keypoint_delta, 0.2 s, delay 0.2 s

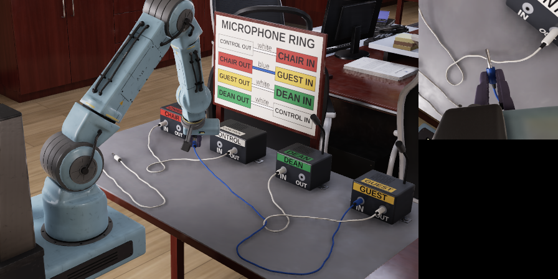R -40 728 1720, -2 90 43, 100 1 4, 12. Base. Camera 814, 1 39 92, 100 -1 0

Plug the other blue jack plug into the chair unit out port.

R445502565541500503516500491
